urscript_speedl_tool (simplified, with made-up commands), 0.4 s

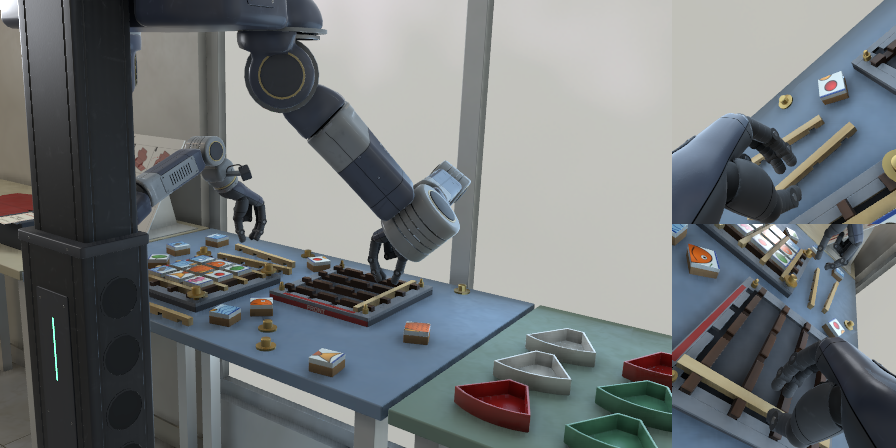R 117 427 1362, -1 100 -1, -79 -1 61, 18, tips 15 30 124, 24 64 126, 7 64 125, -10 42 58, -22 41 52. L -196 404 1583, -1 100 0, -66 -1 -75, 19, tips 14 -29 125, 24 -64 126, 7 -64 126, -10 -41 66, -21 -39 59. Base. Camera 491, 1 23 97, 100 -2 0

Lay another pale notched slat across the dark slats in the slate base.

right: speedl(in_tool([0.013, -0.061, -0.204, 0.01, -0.03, 0.22]), a=5)
right: rq_move(206)
right: set_thumb([0.000, 0.000, 0.000])
right: set_index([0.000, 0.000, 0.000])
right: set_middle([0.000, 0.000, 0.000])
right: set_ring([0.000, -0.004, 0.011])
right: set_little([0.001, -0.002, 0.011])
left: speedl(in_tool([-0.039, -0.069, 0.071, 0.00, 0.01, -0.32]), a=5)
left: rq_move(205)
left: set_thumb([0.000, 0.000, 0.000])
left: set_index([0.000, 0.000, 0.000])
left: set_middle([0.000, 0.000, 0.000])
left: set_ring([0.000, 0.000, 0.000])
left: set_little([0.000, 0.000, 0.000])
set_base([0.000, 0.000, 0.000])
